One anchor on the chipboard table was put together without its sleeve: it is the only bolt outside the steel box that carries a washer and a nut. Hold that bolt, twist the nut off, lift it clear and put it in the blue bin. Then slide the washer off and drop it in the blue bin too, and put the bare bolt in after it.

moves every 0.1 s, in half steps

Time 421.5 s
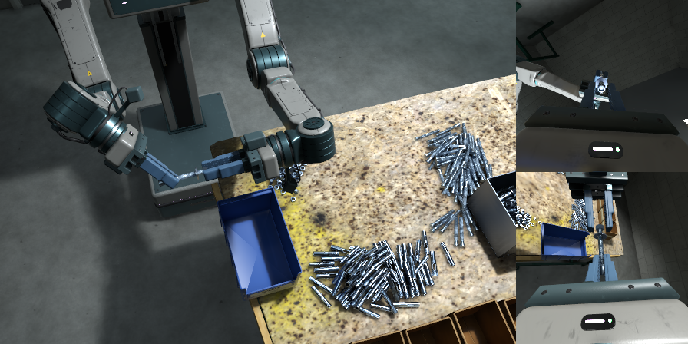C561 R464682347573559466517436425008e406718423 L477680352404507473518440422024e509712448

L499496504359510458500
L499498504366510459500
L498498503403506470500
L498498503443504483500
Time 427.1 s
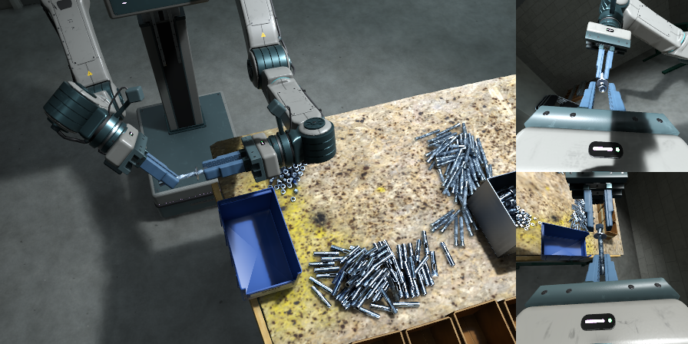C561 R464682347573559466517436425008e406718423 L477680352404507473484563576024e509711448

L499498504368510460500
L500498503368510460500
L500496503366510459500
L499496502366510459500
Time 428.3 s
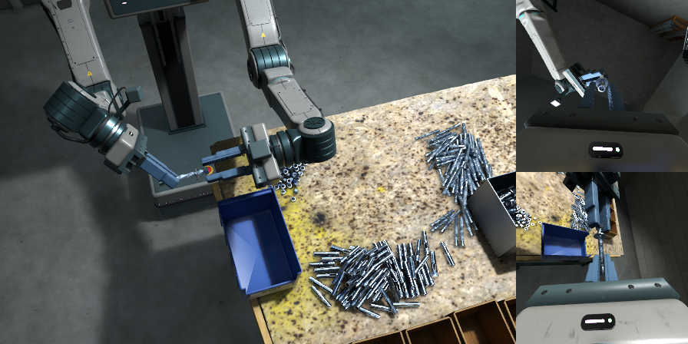C561 R464682347573559466517436425008e406718423 L477680352404507473528526408024e509712448

L498496503374510462500
L499496502409508472500
L500496503446504485500
hold
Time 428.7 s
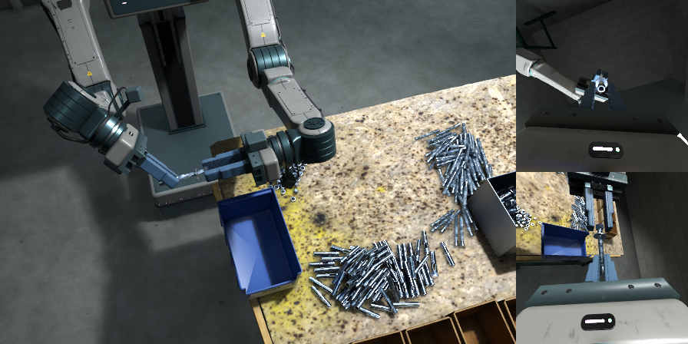C561 R464682347573559466517436425008e406718423 L477680352404507473522460411024e509711448

L499498504492500497477
hold
hold
hold
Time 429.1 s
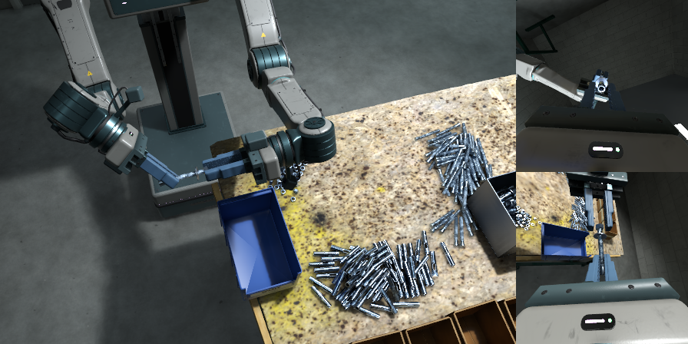C561 R464682347573559466516436425008e406718423 L477680352404507473521457412015e509711448

hold
hold
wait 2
L498496503539496514500
L498496503581494525500
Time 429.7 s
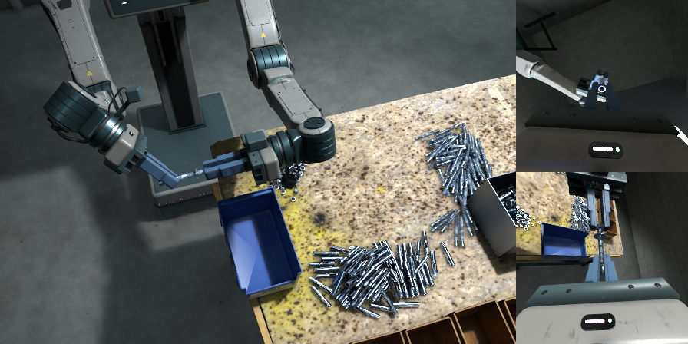C561 R464682347573559466516436425008e406718423 L477680352404507473523466409014e509712448

L499496502611492535500
L499496502626490538500
L499496502629490540500
L499498504632490540500
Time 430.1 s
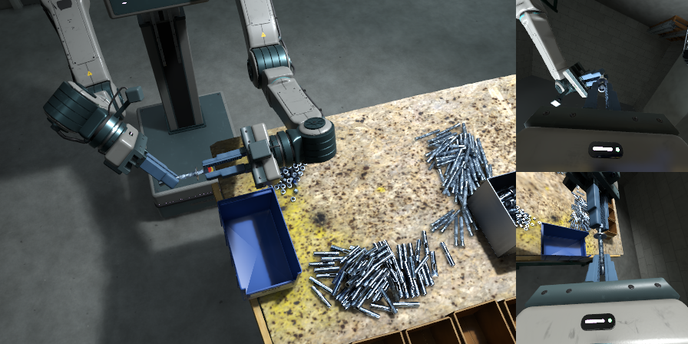C561 R464682347573559466516436425008e406718423 L477680352404507473527535411014e509711448

L499498504632490540500
L498498503632490540500
L499496502632490540500
L499496502632490540500
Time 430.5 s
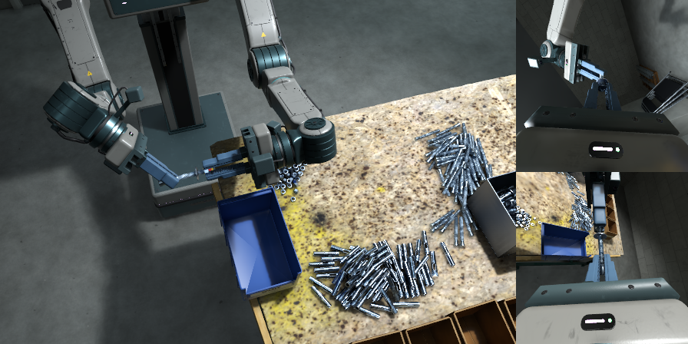C561 R464682347573559466516436425008e406718423 L477680352404507474518590460014e509711448

L499496502632490540500
L498496503632488540500
L499496504632488540500
L499496504632488540500
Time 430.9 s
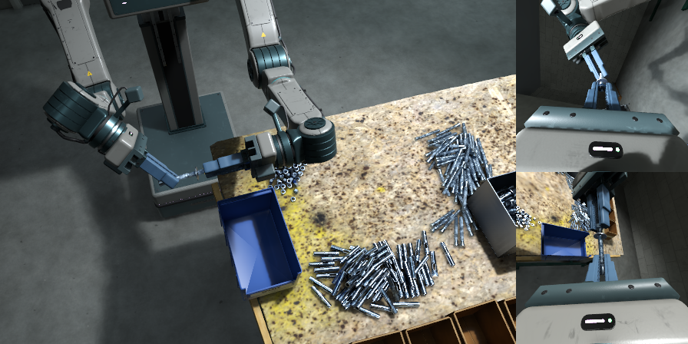C561 R464682347574559466516436425008e406718423 L477680352404507474501597523014e509711448

L498496503632490540500
L499496502632490540500
L499496502632490540500
L499496502632490540500
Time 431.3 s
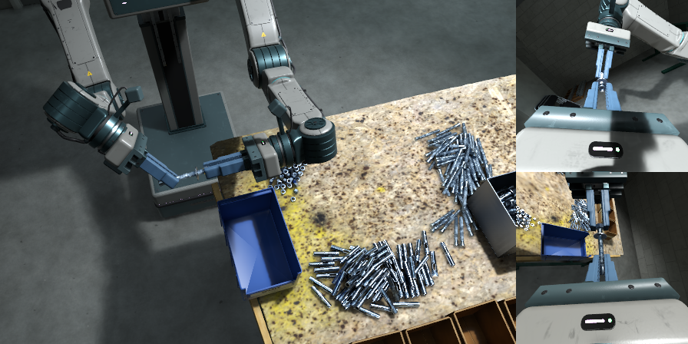C561 R464682347574558466516436425008e406718423 L477680352404507474480548586014e509711448

L500496503632490540500
L502496504632488540500
L502496504632488540500
L502496504626488538500
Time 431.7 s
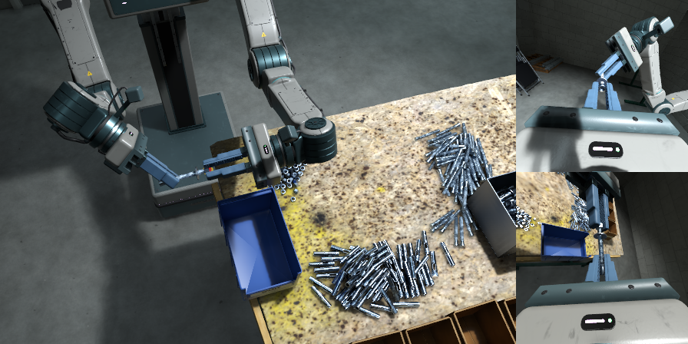C561 R464682347574558466516436425008e406718423 L478680352404507474473474593014e510711448

L502496504593492529500
hold
hold
hold
